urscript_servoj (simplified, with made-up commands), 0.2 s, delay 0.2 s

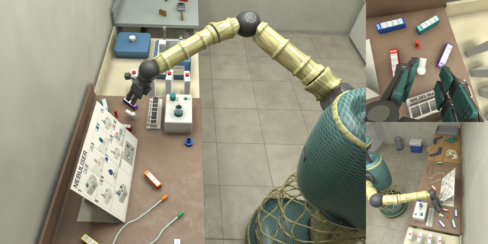R joints 116 26 55 78 93 64 71, 983 -185 160, 41 -16 -90, -36 -93 0, 40. Torso joints 557. Base. Camera 575 826 1192, 11 -65 -75, -98 -19 2
servoj([2.0232, 0.4607, 0.9668, 1.3551, 1.6163, 1.1188, 1.2360])
rq_move(165)
set_torso([0.557])
set_base([0.000, 0.000, 0.0000])

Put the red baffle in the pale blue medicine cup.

servoj([1.8499, 0.3885, 1.0611, 1.0310, 1.6954, 0.9907, 0.7282])
rq_move(164)
set_base([0.000, 0.000, 0.0001])
